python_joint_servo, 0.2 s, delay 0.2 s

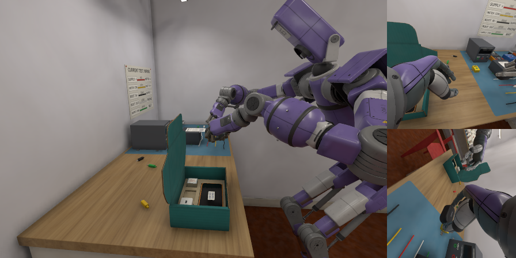R joints 93 57 -60 115 73 -52 -41, 557 -137 122, 54 -5 -84, 12 99 1, 32, tips 15 14 124, 15 78 125, 6 45 63, -10 42 56. L joints 80 57 -45 122 59 -57 71, 532 105 150, 2 -63 -78, -100 -3 0, 22, tips 15 -29 124, 24 -65 125, 6 -65 125, -10 -41 66. Torso joints 326. Base. Camera 598 823 375, 4 -97 -25, -100 -3 -2
right.servo_j([1.629, 0.995, -1.049, 2.001, 1.279, -0.907, -0.714])
right.gripper.move(0.032)
right.move_thumb(0.015, 0.014, 0.124)
right.move_index(0.015, 0.078, 0.125)
right.move_middle(0.006, 0.045, 0.063)
right.move_ring(-0.010, 0.042, 0.056)
left.servo_j([1.389, 0.988, -0.780, 2.121, 1.038, -0.997, 1.233])
left.gripper.move(0.022)
left.move_thumb(0.015, -0.029, 0.124)
left.move_index(0.024, -0.065, 0.125)
left.move_middle(0.006, -0.065, 0.125)
left.move_ring(-0.010, -0.041, 0.066)
torso.move(0.326)
base.move(0.000, 0.000, 0.000)

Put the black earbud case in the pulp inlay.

right.servo_j([1.727, 0.696, -1.110, 1.846, 1.193, -0.970, -0.666])
right.gripper.move(0.017)
right.move_thumb(0.016, 0.029, 0.122)
right.move_index(0.016, 0.064, 0.123)
left.servo_j([1.385, 0.989, -0.781, 2.120, 1.038, -0.993, 1.231])
left.move_thumb(0.015, -0.028, 0.124)
left.move_index(0.024, -0.066, 0.125)
torso.move(0.327)
